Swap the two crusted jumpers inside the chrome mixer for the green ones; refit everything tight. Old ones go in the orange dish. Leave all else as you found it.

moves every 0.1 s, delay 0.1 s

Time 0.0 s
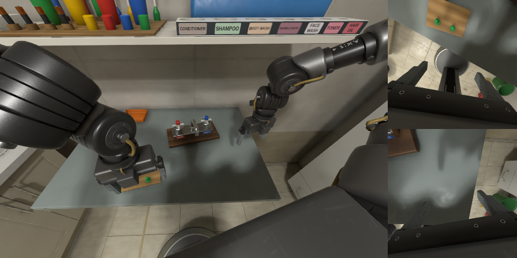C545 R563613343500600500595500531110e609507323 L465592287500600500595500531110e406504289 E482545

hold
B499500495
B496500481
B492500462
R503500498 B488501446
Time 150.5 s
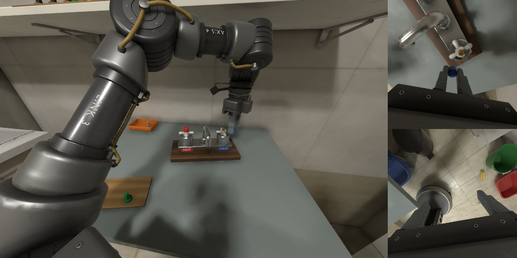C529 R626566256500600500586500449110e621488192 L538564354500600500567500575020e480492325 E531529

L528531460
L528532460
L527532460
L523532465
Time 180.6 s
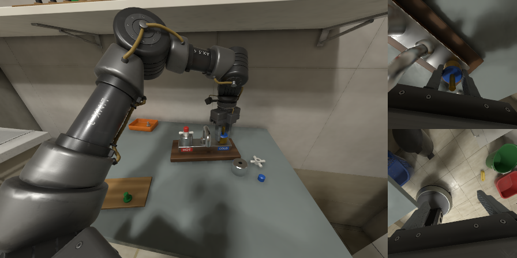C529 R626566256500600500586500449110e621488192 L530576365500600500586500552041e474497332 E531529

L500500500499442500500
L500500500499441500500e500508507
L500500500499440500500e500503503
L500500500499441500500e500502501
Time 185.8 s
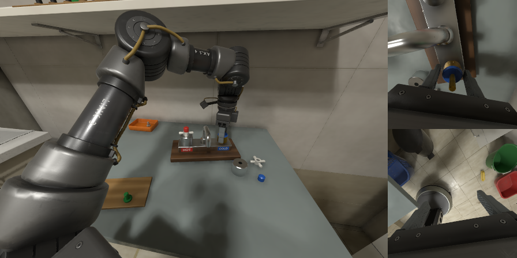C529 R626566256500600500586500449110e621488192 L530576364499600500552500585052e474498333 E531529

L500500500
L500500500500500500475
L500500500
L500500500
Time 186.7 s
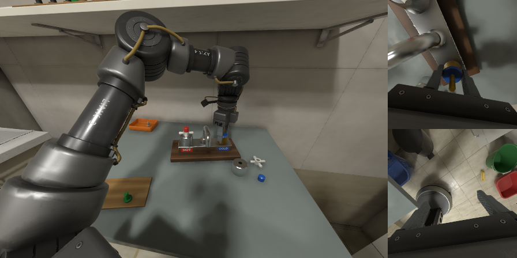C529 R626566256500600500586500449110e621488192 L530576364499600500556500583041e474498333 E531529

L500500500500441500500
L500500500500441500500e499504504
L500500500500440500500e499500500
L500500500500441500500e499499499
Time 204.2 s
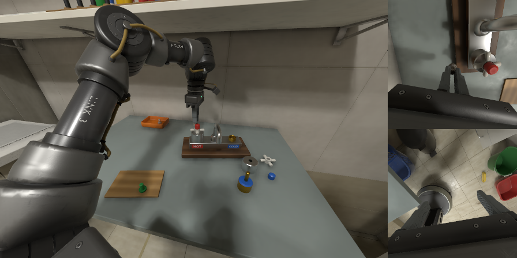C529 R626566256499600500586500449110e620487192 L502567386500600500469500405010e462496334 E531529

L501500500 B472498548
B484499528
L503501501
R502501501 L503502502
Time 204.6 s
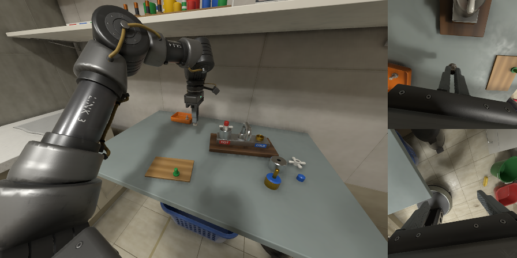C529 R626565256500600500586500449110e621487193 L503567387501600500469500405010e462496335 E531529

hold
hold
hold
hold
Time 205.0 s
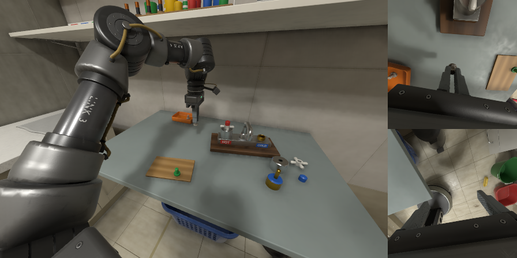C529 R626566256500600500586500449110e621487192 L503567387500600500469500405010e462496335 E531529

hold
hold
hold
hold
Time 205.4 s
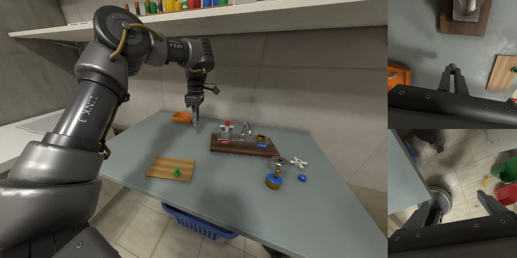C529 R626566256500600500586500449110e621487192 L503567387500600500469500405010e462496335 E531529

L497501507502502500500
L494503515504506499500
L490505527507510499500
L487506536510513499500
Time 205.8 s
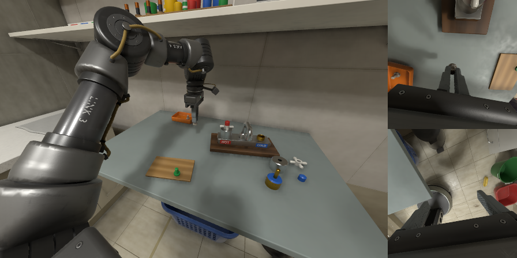C529 R626566256500600500586500449110e621487192 L502568389501600502465502406010e461496335 E531529

L484506543512515500500
L484506544513516500500e487516515
L484507544513516501500e486519516
L484508544513516501500e486520517
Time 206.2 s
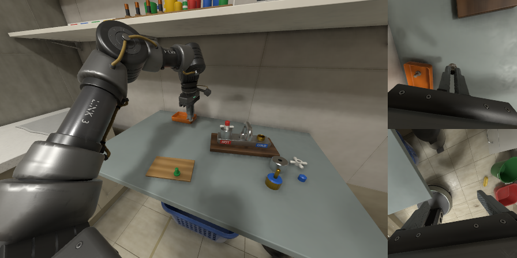C529 R626566256500600500586500449110e621487192 L496570405503599517447516416010e457501340 E531529

L484507544513516502500e488519515
L484507544513516503500e488520514
L484506544513515504500e489522513
L484506544514515504500e490522514
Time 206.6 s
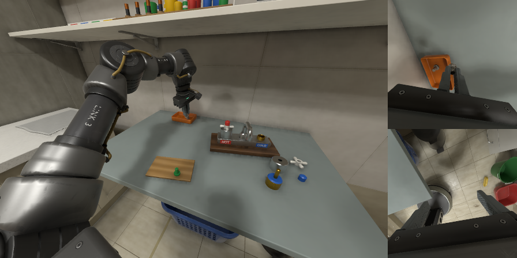C529 R626566256500600500586500449110e621487192 L489574425506594534427528437010e452512348 E531529

L484506543514515504500e491521513
L485505541513514505500e494521511
L488503533510510504500e497519509
L493502522507507503500e498514506
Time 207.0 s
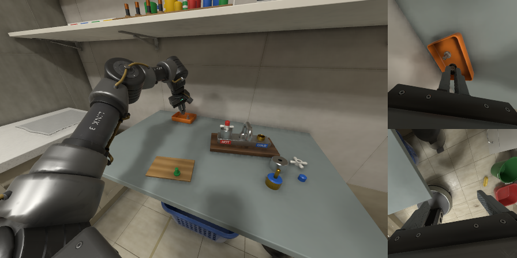C529 R627566256500600500586500449110e621487192 L483576440509588547416532456010e450518351 E531529

L497501511504504501500e498508504
hold
hold
hold
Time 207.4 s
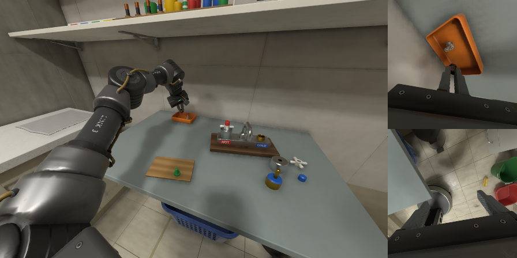C529 R626566256500600500586500449110e621487192 L481576446510585552413532464010e449522353 E531529

hold
L499511500
L498521500e489513505
L498524500e489517507
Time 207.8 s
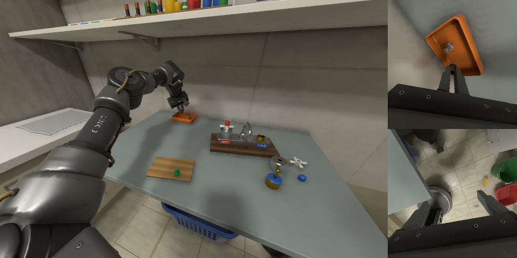C529 R626566256500600500586500449110e621487192 L481579446510585552413532464010e448523354 E531529

L498519500e492515506
L500511500
L500505499500500500516
hold
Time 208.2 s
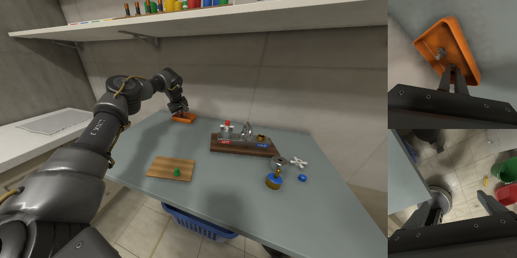C529 R626566256500600500586500449110e621487192 L480586446510585552413532464010e445529356 E531529

hold
hold
hold
hold
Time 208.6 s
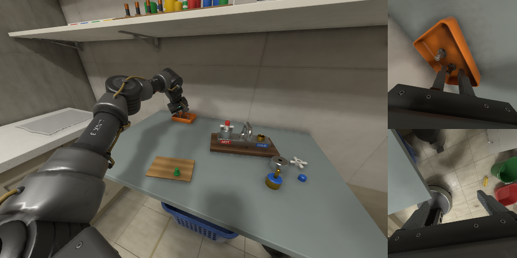C529 R626566256500600500586500449110e621487192 L480586446510585552413532464026e445529356 E531529

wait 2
L500492498
L500484493499500501500
L502479478497500501500
L503480462495500501500
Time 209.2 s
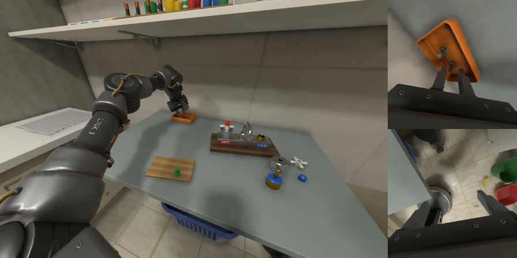C529 R627566256500600500586500449110e621487192 L481582444509585551412531463026e445527355 E531529

L502483448493500501500
L502487441492500501503e473478487
L503491438491500502500e478474484
L503494437491500502500e482471482
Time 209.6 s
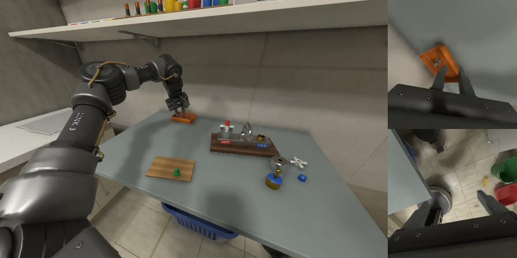C529 R627565256500600500586500449110e621487192 L482575423508590544412527461029e436519351 E531529

L503497437490500502500e485473482
L502500437490500501500e487478483
L503502437490500502500e489480483
L502503437490500502500e491482484
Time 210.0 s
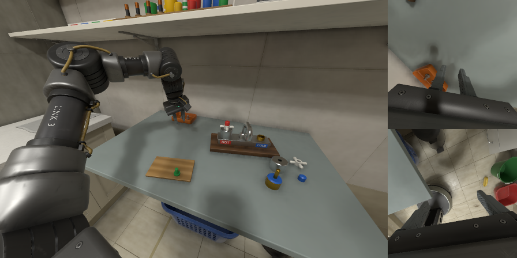C529 R626566256500600500586500449110e621487192 L483574398506594533411520458029e428508343 E531529

L503504436490500502500e491486488
L503505437491500501500e493487488
L503506437491500501500e495486487
L503507436490500502500e497488489
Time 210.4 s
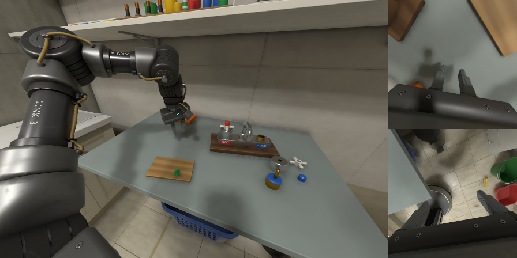C529 R626566256500600500586500449110e621487192 L484576373504598522411513456029e425502338 E531529

L503506436490500502500e498492493
L503507437490500502500e499495495
L503506438490500502500e500495495
L503506440490500502500e502496497
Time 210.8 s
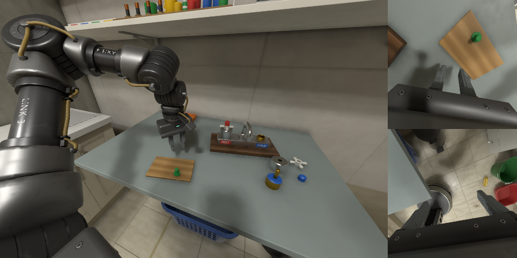C529 R626566256500600500586500449110e621487192 L485579348501600510411505455029e423498334 E531529

L502504453492500501500
L501504467
L501503484497500500500e501504504
hold
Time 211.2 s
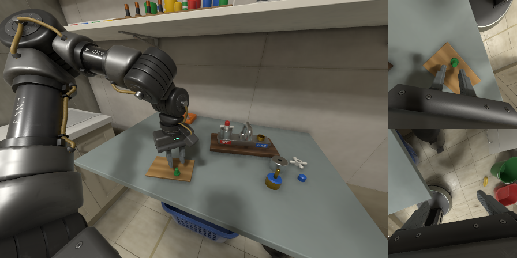C529 R626566256500600500586500449110e621487192 L486580331500600502411501455029e424497333 E531529

L500500499
hold
hold
hold
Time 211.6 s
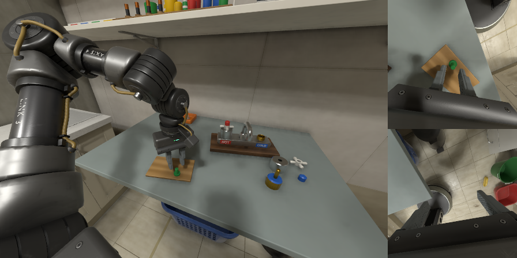C529 R626566256500600500586500449110e621487192 L486580330500600501411500455029e424498334 E531529

L500505499
L500510498
L500513499
L499512500
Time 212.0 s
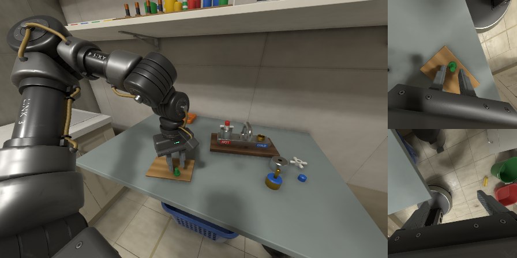C529 R626566256500600500586500449110e621487192 L486583330500600501411500455029e425498335 E531529

L499508500
L500504500
hold
hold
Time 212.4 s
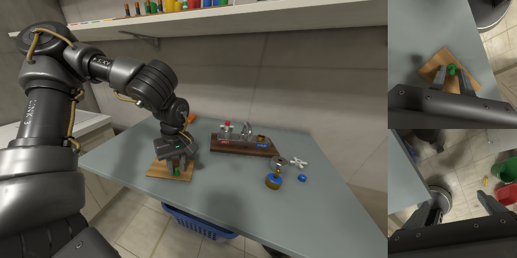C529 R627566256500600500586500449110e621487192 L486586330500600500411500455029e425500337 E531529

L500500500500500500471
hold
hold
hold
hold
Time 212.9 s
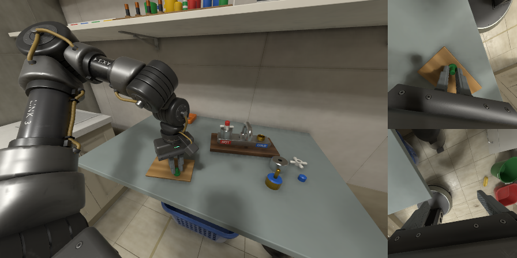C529 R626566256500600500586500449110e621487192 L486586330500600500411500455012e425500337 E531529

hold
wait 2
L500488500
L500478500
L500480499
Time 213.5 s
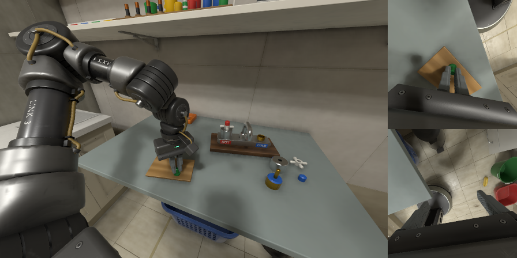C529 R626566256500600500586500449110e621487192 L486585330500600500411500455011e425500336 E531529

hold
hold
hold
hold
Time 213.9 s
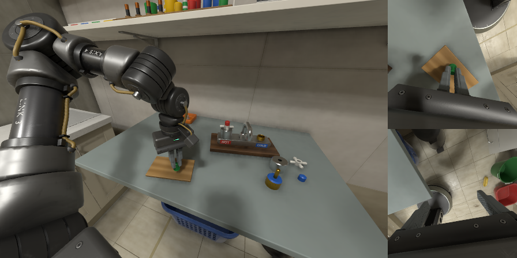C529 R626566256500600500586500449110e621487192 L486580330500600500411500455011e424498334 E531529

B501500499
B505500490
B513500473
R501501500 B522499456
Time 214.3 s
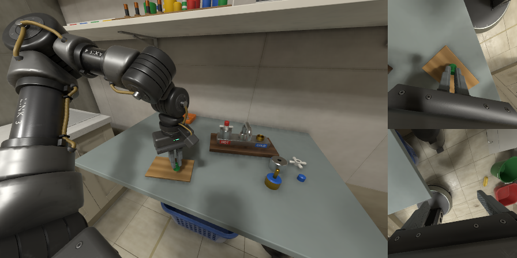C529 R627565256500600500586500449110e621487192 L486580330500600501411500455011e424498334 E531529

R503502500 L503500501 B528499447
B529499447
B528499449
B523500457
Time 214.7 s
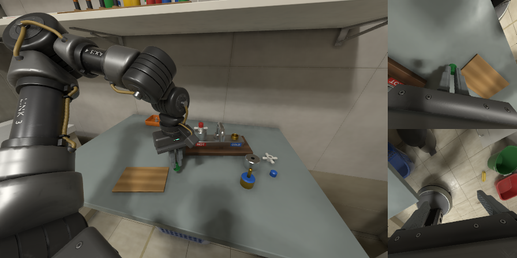C530 R626566256500600500586500449110e620488192 L486580330500600500411500455011e424498334 E531529

B514500474
hold
R497498500 L497499499
hold
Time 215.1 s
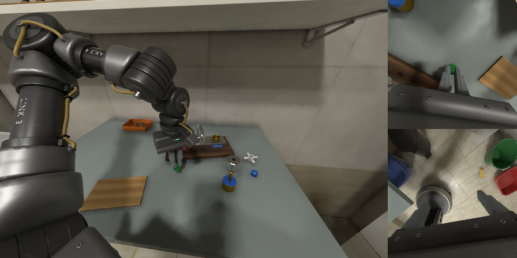C530 R626566256500600500586500449110e620488192 L486580330499600500411500455011e424498334 E531529

hold
hold
hold
hold
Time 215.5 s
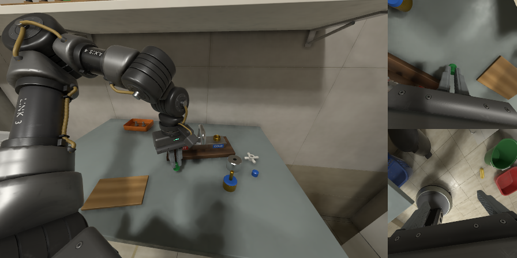C529 R626566256500600500586500449110e621487192 L486580330500600500411500455011e424498334 E531529

hold
hold
L508498498
L518496496
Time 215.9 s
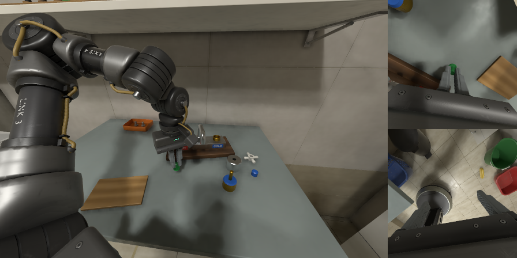C529 R626566256500600500586500449110e621487192 L486580330500600500411500455011e424498334 E531529

L533494494
L545493493
L553493496
L554492502e551491495
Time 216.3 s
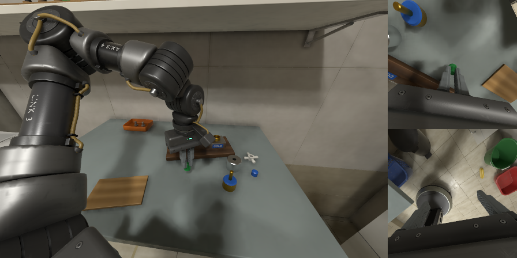C529 R626566256500600500586500449110e621487192 L498578328499600500411500455011e436495334 E531529

L551491512e547493493
L548490521e543496493
L539491533500500499500e536501496
L529492543e529502497
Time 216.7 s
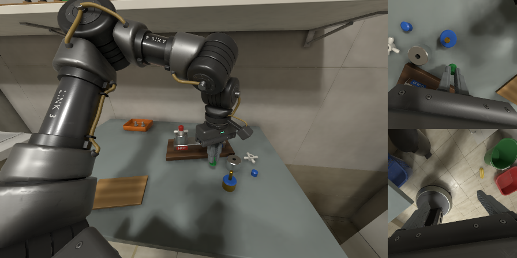C529 R626566256500600500586500449110e621487192 L519574332499600500411499455011e456492332 E531529

L517493551e522503499
L507494554e518504500
L499496555e514506501
L495497552
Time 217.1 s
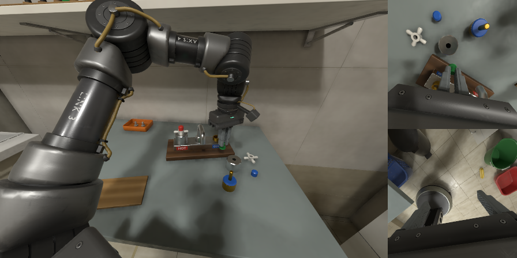C529 R626566256500600500586500449110e621488192 L528571350500600499411500455011e467493331 E531529

L493498542
L494500528
L496500514
L498500505
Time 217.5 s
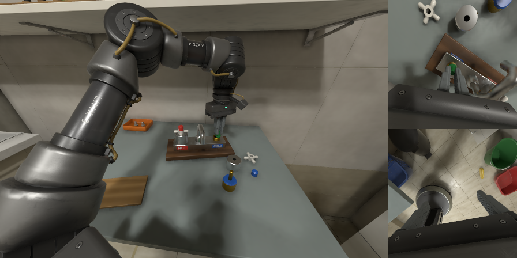C529 R626566256500600500586500449110e621487192 L526570367500600500411500455011e471496332 E531529

hold
L499500500
hold
L499500500
L499502500
L499504500
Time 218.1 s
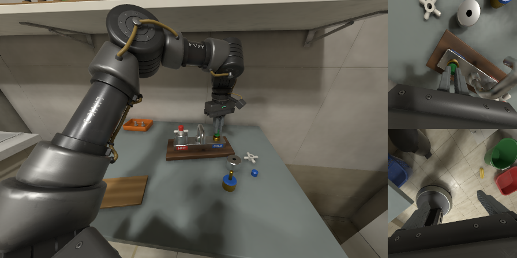C529 R626566256500600500586500449110e621487192 L525570368500600500411500455011e471496332 E531529

L499505500
L499505501
L500505500
L500506500
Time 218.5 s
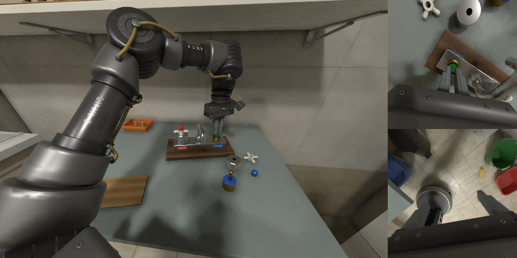C529 R626566256500600500586500449110e621487192 L525572368500600500411500455011e471497333 E531529

L500506500
L500506500
L500505500
L500504500
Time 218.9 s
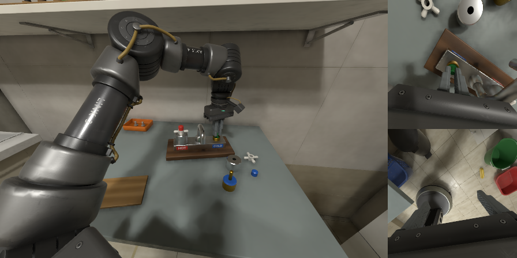C529 R626566256500600500586500449110e621487192 L525575368500600500411500455011e470498334 E531529

hold
L500501500500500500518
hold
hold
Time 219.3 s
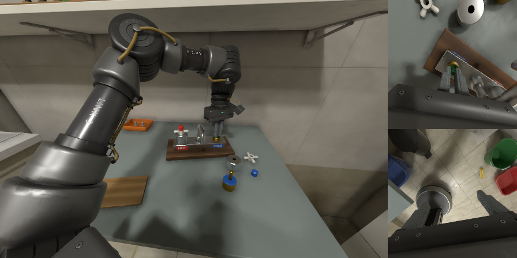C529 R626566256500600500586500449110e621487192 L525575368500600500411500455011e470498335 E531529

hold
hold
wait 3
L500492498500499500500
L500485494500498500500
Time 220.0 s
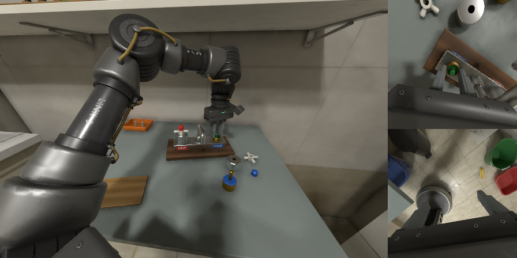C529 R626566256500600500586500449110e621487192 L525576368500600500411500455029e470498335 E531529

L501482483500493500500
L502485472500488500500
L503490462500484500500
L503494457500482500530e489492495
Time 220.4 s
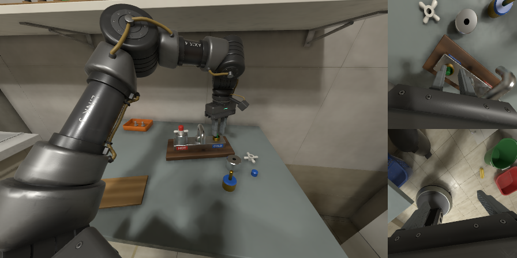C529 R626566256500600500586500449110e621487192 L526570362500600500415500447029e469495332 E531529

L503499454499481500500e490489492
L504502453499480500500e493491493
L504505453499481500500
L504508453499480500500
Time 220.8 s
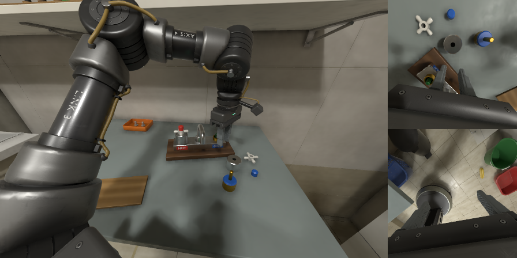C529 R626566256500600500586500449110e621487192 L527569344500600501432501426029e465491330 E531529

L503509455499481500500
L503508456499481500500
L503507466499485500500
L502506476499490500500
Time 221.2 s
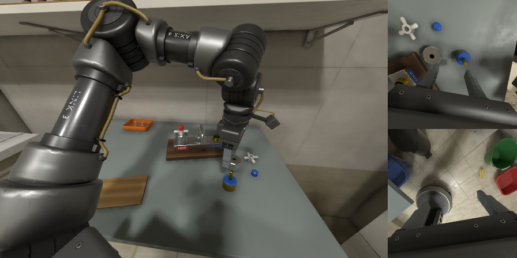C529 R626566256500600500586500449110e621487192 L529572326500600501454501411059e465492331 E531529

L501504489499495500500
hold
L500500500
hold
